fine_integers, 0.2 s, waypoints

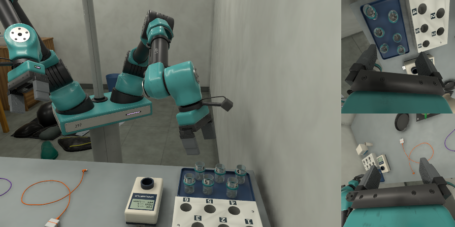R 583 -346 285, 63 -11 -77, -65 -61 -45, 94. L 836 52 167, 31 15 -94, 44 -90 1, 94. Camera 1348 -350 542, -79 46 -40, 51 86 0
58270,-34613,28480,-24668,12749,-9656,9400,83613,5182,16749,-29450,-6884,-5295,9400

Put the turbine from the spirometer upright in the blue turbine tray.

58269,-34607,28483,-24669,12751,-9660,9400,83448,5152,16774,-29447,-6901,-5233,9400
